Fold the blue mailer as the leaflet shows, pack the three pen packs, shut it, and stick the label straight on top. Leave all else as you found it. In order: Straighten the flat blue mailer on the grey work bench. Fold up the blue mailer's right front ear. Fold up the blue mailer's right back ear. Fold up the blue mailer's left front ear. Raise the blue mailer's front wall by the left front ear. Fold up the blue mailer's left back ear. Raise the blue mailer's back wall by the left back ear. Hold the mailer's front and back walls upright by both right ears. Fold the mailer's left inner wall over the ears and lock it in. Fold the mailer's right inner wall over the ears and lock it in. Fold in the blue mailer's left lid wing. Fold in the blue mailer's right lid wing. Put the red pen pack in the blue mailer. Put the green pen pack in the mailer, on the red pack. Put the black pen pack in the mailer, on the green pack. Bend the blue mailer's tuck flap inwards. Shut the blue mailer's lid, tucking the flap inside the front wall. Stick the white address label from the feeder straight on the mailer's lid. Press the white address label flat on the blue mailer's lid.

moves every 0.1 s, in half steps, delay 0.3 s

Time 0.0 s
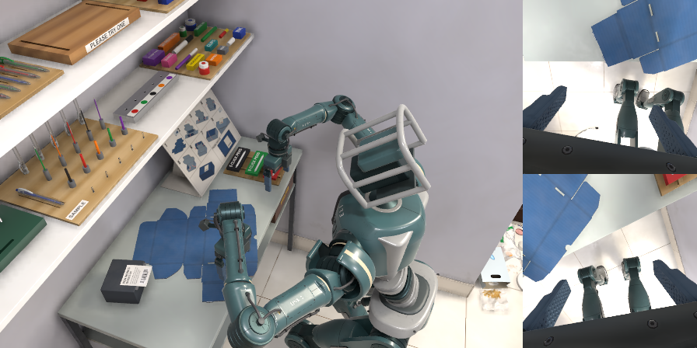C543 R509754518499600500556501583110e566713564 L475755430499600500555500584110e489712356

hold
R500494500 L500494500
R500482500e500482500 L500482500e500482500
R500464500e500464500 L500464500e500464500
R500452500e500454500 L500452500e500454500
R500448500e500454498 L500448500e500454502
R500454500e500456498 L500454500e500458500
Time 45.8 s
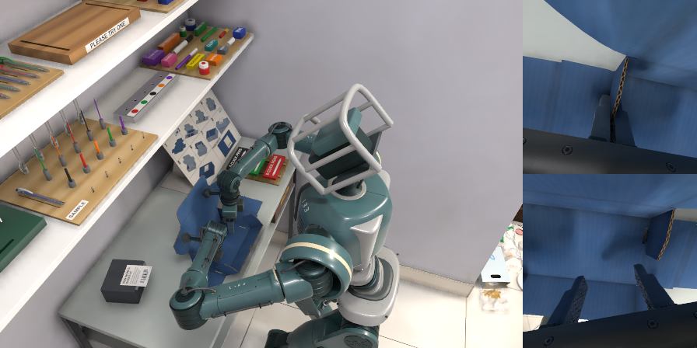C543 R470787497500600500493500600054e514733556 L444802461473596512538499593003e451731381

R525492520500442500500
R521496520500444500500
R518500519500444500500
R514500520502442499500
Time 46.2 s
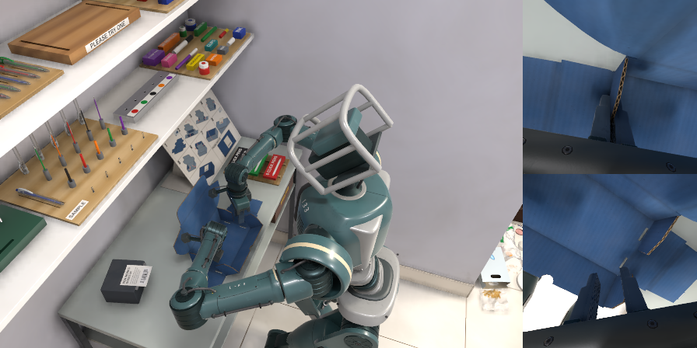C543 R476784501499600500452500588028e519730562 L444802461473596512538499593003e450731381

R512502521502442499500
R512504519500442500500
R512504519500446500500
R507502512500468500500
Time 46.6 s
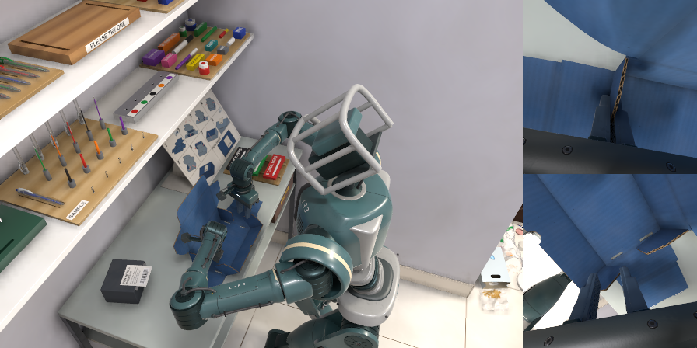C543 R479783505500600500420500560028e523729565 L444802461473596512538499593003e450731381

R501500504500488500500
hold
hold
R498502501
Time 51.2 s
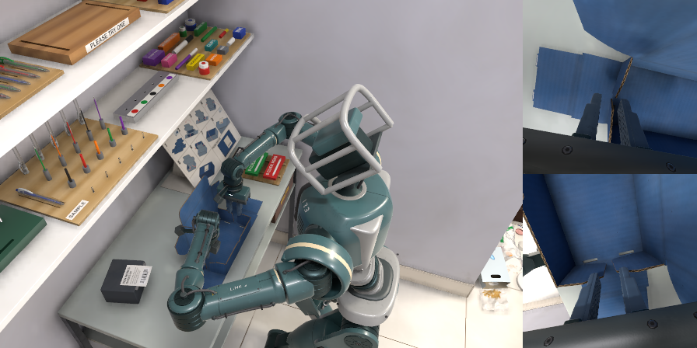C543 R470790512499600500407499536020e522730564 L446784453488599506536499593024e452723372

L473550425503500490500
L477554442503500497500
L488534470
L495510493
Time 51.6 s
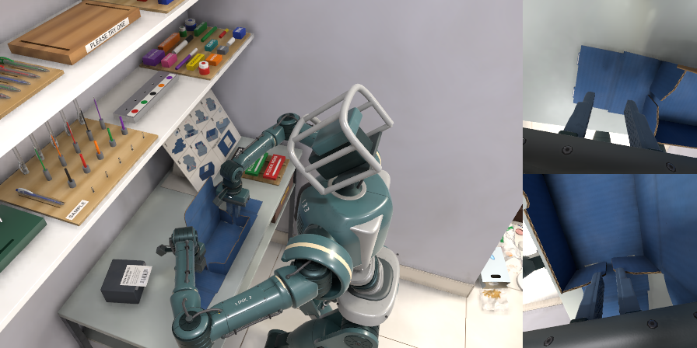C543 R469790510499600500407499536018e520731563 L439788434502600507536493593041e459724357

L498500501
hold
hold
hold
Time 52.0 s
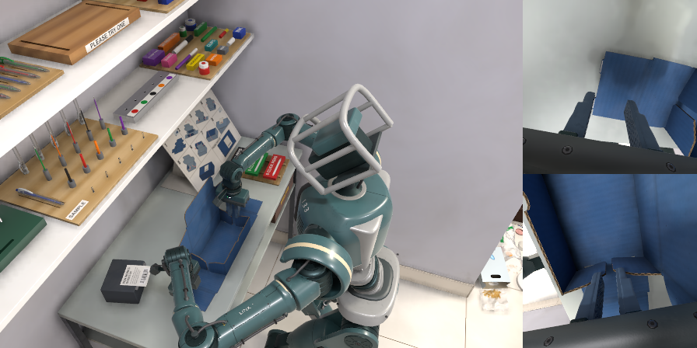C543 R469790510498600500407499536018e520731563 L437794428503600508536491593041e461725354

L501500502
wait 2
L496538501
L494570502
L496562501
L499532503
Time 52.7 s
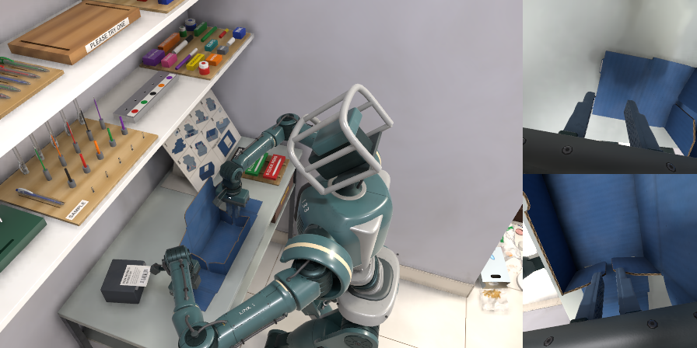C543 R469790509498600500407498536018e520731563 L437796428503600508536491593041e460727354

L499512503
L498504501
hold
hold
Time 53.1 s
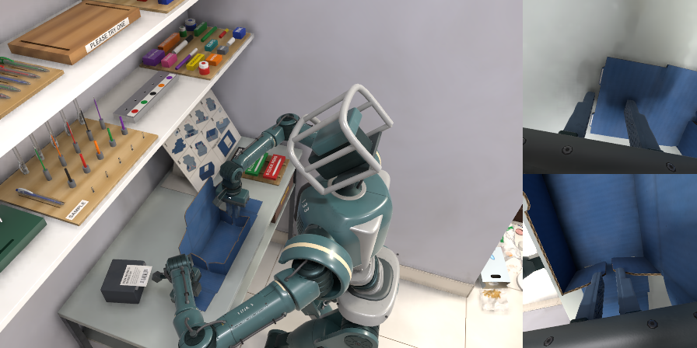C543 R469790509498600500407499536018e520731563 L437805429503600508536492593041e460730356

L501504508
L503502514
L504494516
L502486510
L502476512
L503468514e496482501
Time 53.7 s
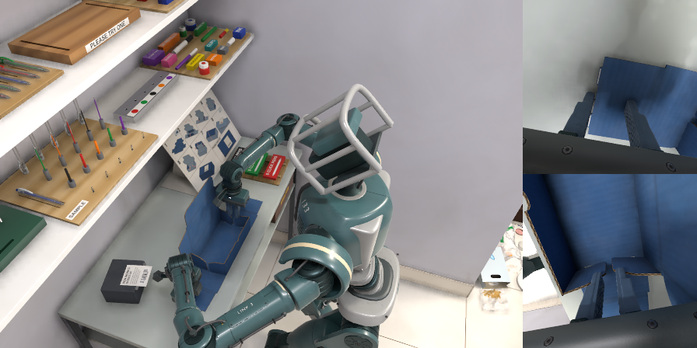C543 R469790509498600500407499536018e520731563 L437805430502600507536492593042e459730357

L505464519
L509466522
L510468526
L512470532
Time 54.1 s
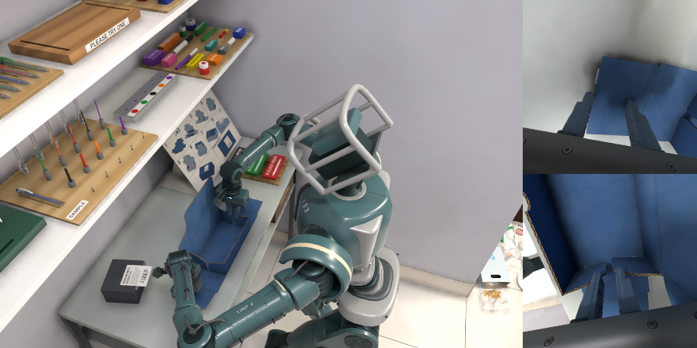C543 R469790509498600500407499536018e520731563 L437799431502600507536493593042e459727357

L514474535
L515478539
L516486541
L515492544
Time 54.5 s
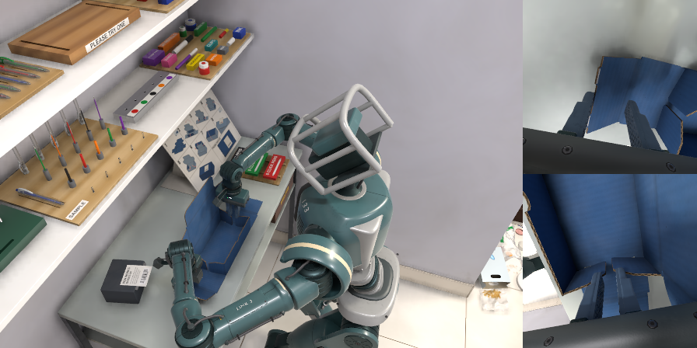C543 R469790509498600500407498536018e520731563 L439791435502600507535493593042e457725360

L515500544500502500500
L515506544496502501500
L515514544493500503500
L512518536491500504509
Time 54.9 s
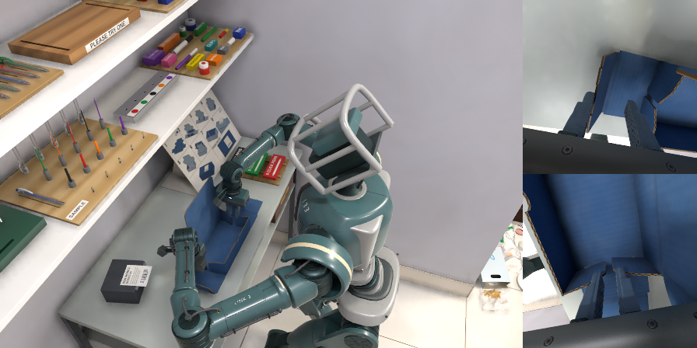C543 R469790509498600500407498536018e520731563 L443788444502600506536493593041e454725366

L497502497492500501500e495490510
L480486454
L470490430
L471504425
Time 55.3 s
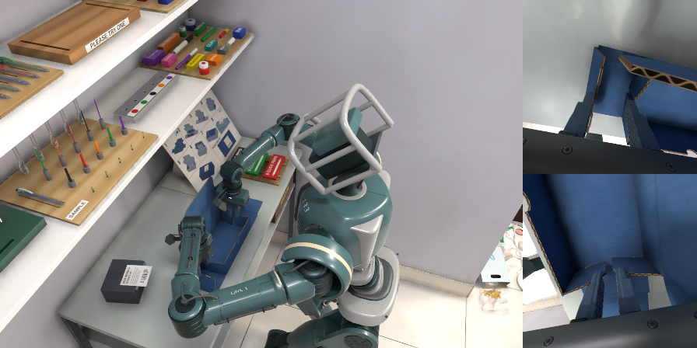C543 R469790509498600500407498536018e520731563 L445789450500600501536500593049e451724374

L477534442
L486554469500500500495
L502534512
L516500545500500500487
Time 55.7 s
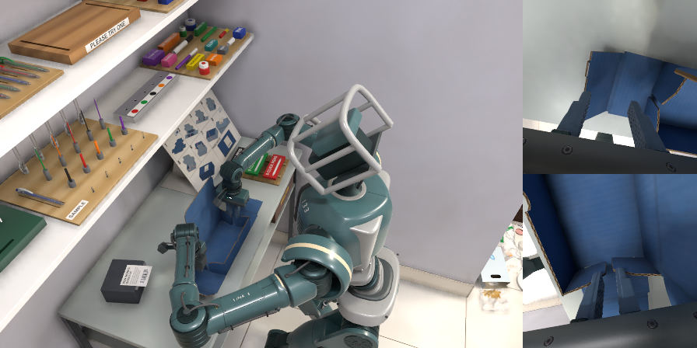C543 R469790509498600500407499536018e520731563 L440788436500600500536500593050e456724362

L517490549e482494541
L513502534500500500477
L504516516
L499528503
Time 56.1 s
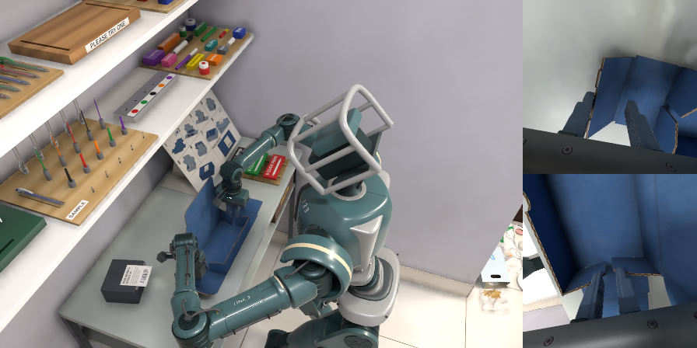C543 R469790509498600500407498536018e520731563 L441793439500600500536500593036e454726367

L497534497
L499532496
L499520498
hold
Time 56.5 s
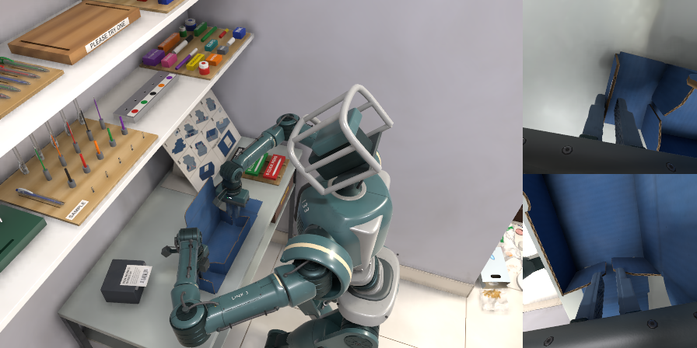C543 R469790509498600500407499536018e520731563 L442797441500600500536500593014e454728368

hold
L498502501500500500486
hold
hold
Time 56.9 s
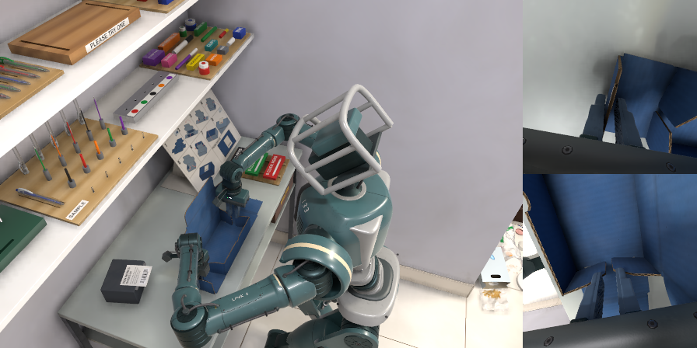C543 R469790509498600500407499536018e520731563 L442800441500600500536500593014e454729368

hold
hold
hold
L501486508
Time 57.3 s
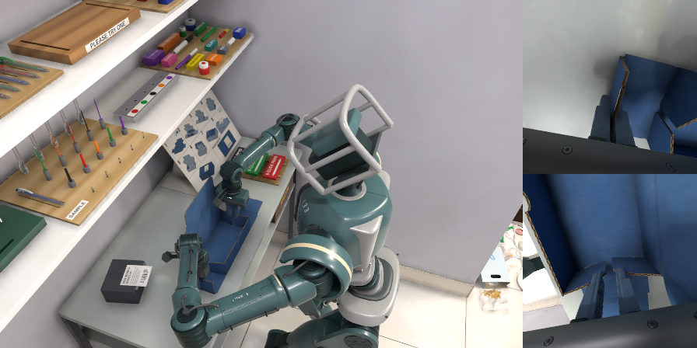C543 R469790509498600500407499536018e520731563 L441800441500600500536500593002e454729368

L502472510
L504464516
L505464519
L508462527
L510464532
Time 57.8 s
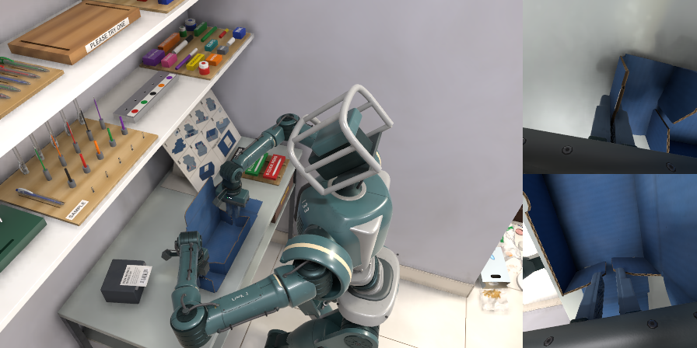C543 R469790509498600500407499536018e520731563 L442796441499600499536501593002e453727369

L512468536
L513472540
L515478544e491490531
L515486544e491490531
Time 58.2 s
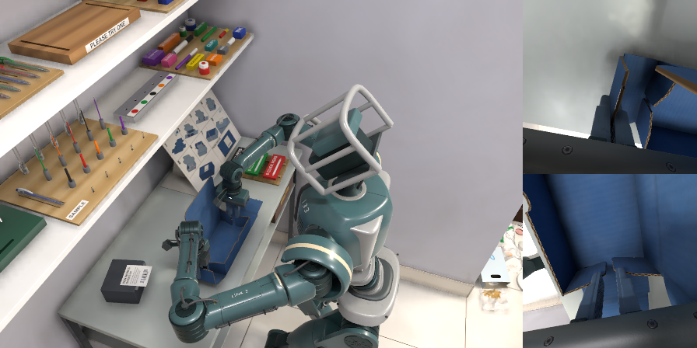C543 R469790509499600500407499536018e520731563 L443788445499600498536502593002e452724372

L515494544
L513500538502500499514
L508506527
hold
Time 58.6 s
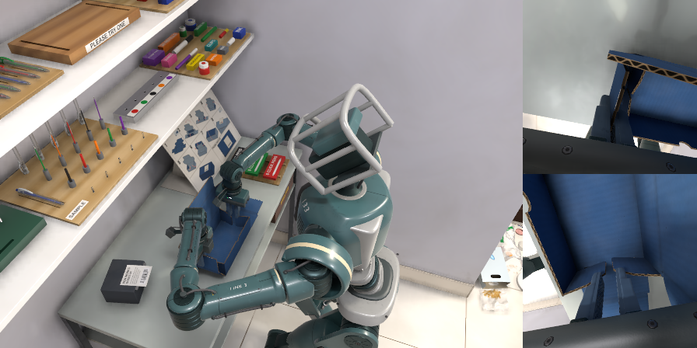C543 R469790509498600500407498536018e520731563 L447782453499600499536501593002e450721379

hold
hold
L498496501502500499500
L496488495504500499533
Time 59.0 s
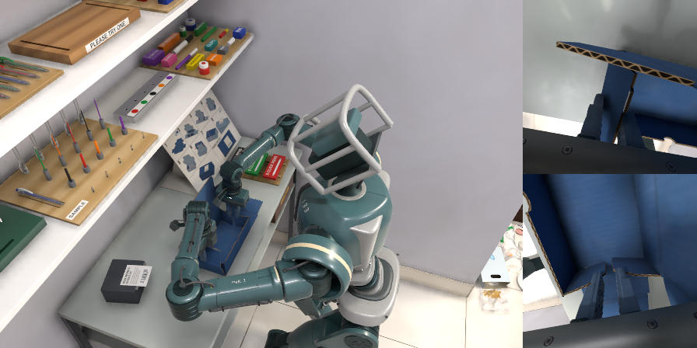C543 R469790509498600500407499536018e520731563 L448783457499600499536501593017e449722382

L489474477515500494500
L481466456526500490500
L477468447532500488500
L480478450534500487500
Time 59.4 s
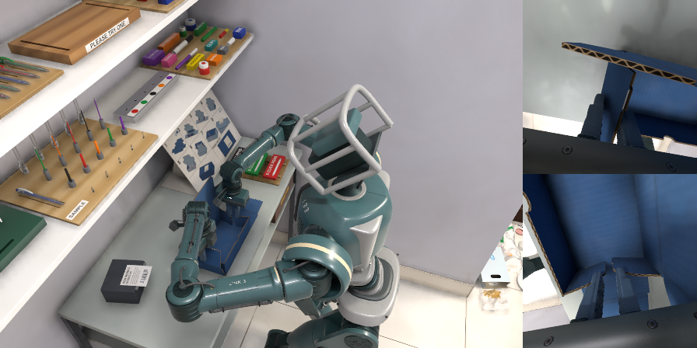C543 R469790509498600500407499536018e520731563 L447780455501600504536496593030e450721377

L482492453533500485500
L483502455531500486500
L481506458532500488500
L484508459534500487500
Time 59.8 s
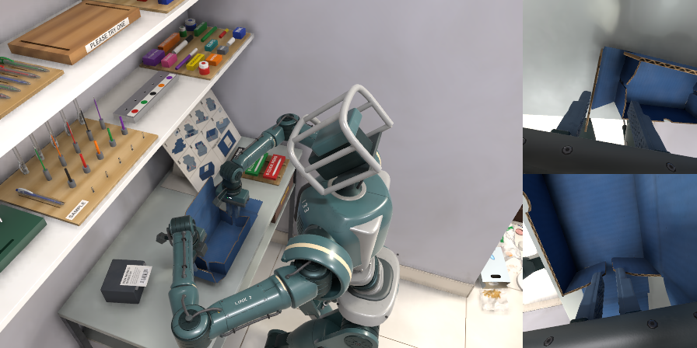C543 R469790509498600500407499536018e520731563 L443775445509596525535473590050e459723356

L484516463534500489500
L485526474533498491500
L490542487533496491500
L496552501532494494500
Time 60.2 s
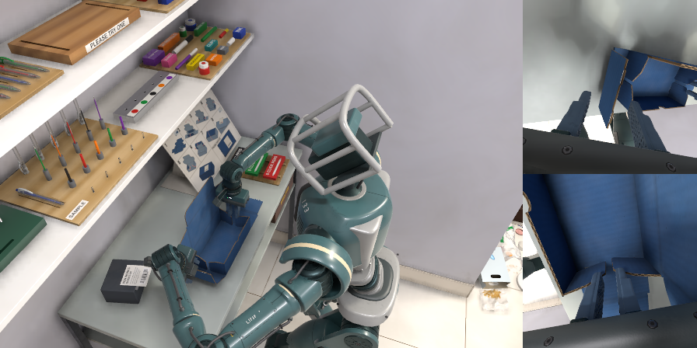C543 R469790509498600500407499536018e520731563 L439776435518586548531449580050e469726343

L503546535522488506500e506512498
L510534569510482515500
L517520588505480519500
L520514589505478519500
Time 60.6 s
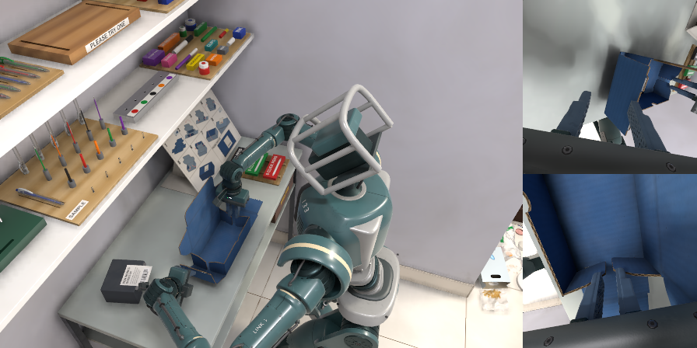C543 R469790509499600500407499536018e520731563 L438786435517571569525429566050e474730339

L517500581508478520500
L516490573507480519500e475504529
L512490560499482520500
L509494546490484523500
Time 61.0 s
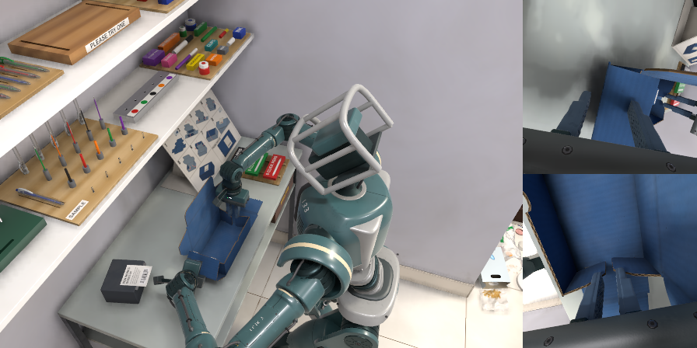C543 R469790509498600500407499536018e520731563 L442789451499569573525430566050e469733344

L500500528482486526497
L496504517476488527500
L492506507474490527500
L491508505472490526500
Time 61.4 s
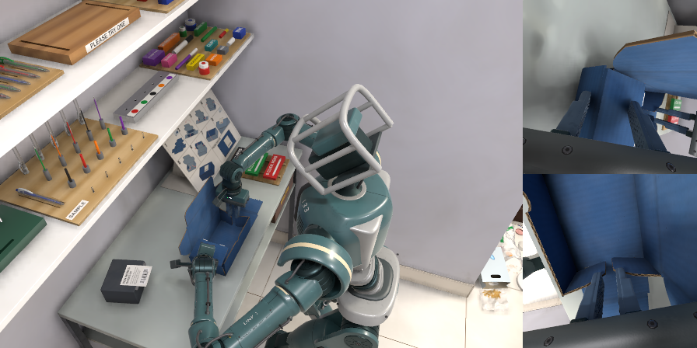C543 R469790509498600500407499536018e520731563 L445787463480569570528436571050e464736352

L493510503472492526500
L493510505472494526500e474508555
L494514502472494526496e476506559
L493518503469496525500
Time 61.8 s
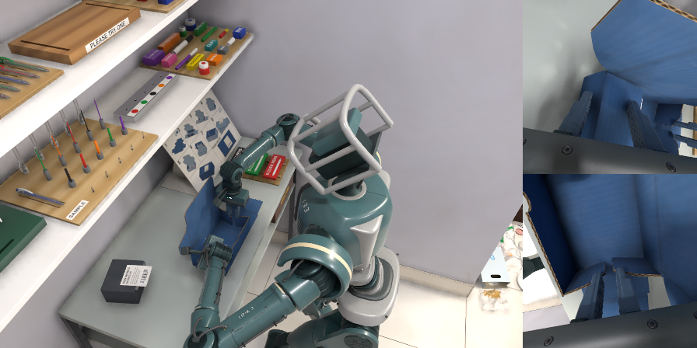C543 R469790509498600500407499536018e520731563 L445788465461575553533457584048e459739362

L491526504468496523493
L486534501468498521500
L487532501474500515500
L491520499
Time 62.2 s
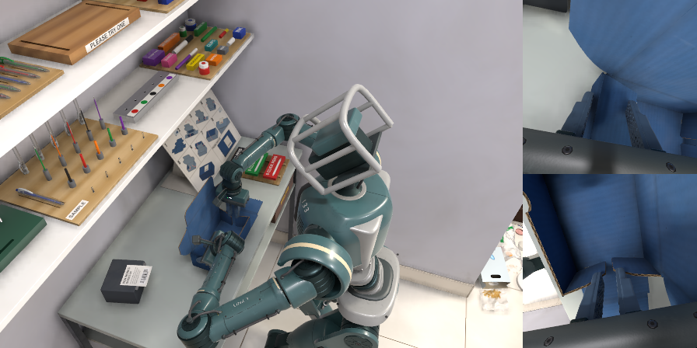C543 R469790509498600500407498536018e520731563 L443790465444575536536483592040e455741375

hold
hold
hold
L493504494500498500482
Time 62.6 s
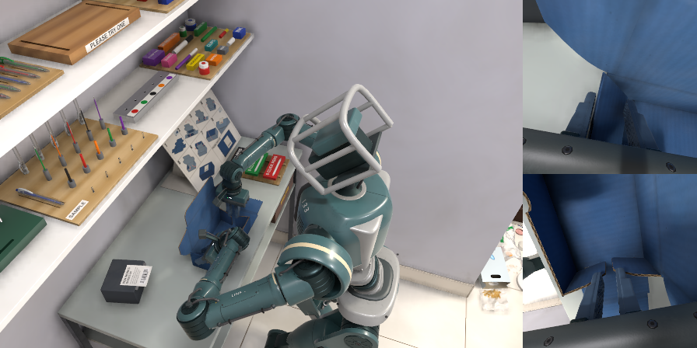C543 R469790509498600500407499536018e520731563 L441795465437574525537500593038e454743380

L490508487500498500462
L490508485
L490504485
L489502487
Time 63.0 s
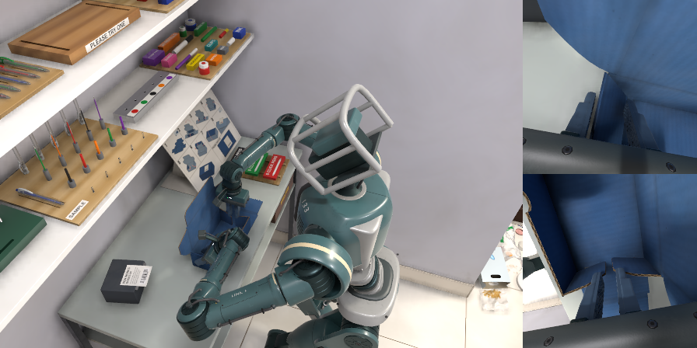C543 R469790509498600500407499536018e520731563 L441796464438574525537499593028e454743379

hold
L493502494496498501500
hold
hold
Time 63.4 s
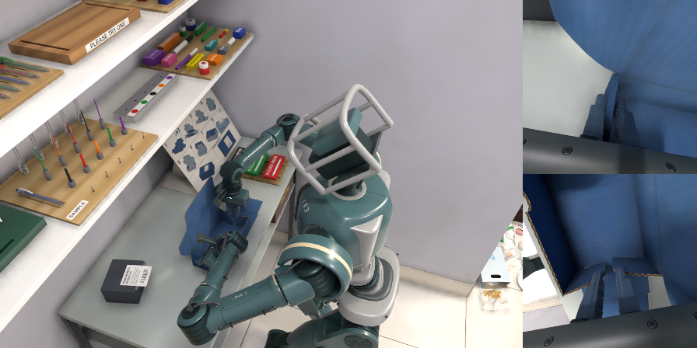C543 R469790509498600500407498536017e520731563 L441796463438574526537498593012e455743377

hold
hold
hold
L494508496498498501506
